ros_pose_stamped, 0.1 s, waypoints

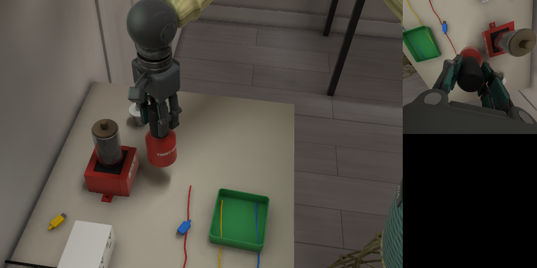R 700 29 998, -1 0 -100, 93 -38 -1, 41. Camera 404 606 1663, 22 -63 -74, -93 -35 2
pose: {position: {x: 0.7002, y: 0.0289, z: 0.9978}, orientation: {x: -0.829, y: -0.559, z: 0.004, w: 0.003}}
gripper: {position: 0.0405}

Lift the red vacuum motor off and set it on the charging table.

pose: {position: {x: 0.6955, y: 0.0264, z: 0.9340}, orientation: {x: -0.851, y: -0.525, z: 0.006, w: 0.004}}
gripper: {position: 0.0309}
